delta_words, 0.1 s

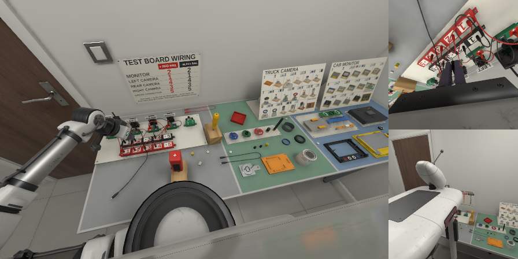R -299 513 355, 11 93 34, -95 0 31, 8. Base. Head -11 52. Camera 658, 0 79 61, 100 0 0

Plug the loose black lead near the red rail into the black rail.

R right 20 down 10 away 31 tipaway 12 ccw 7 tipright 3 close 8 B500500500 E500500
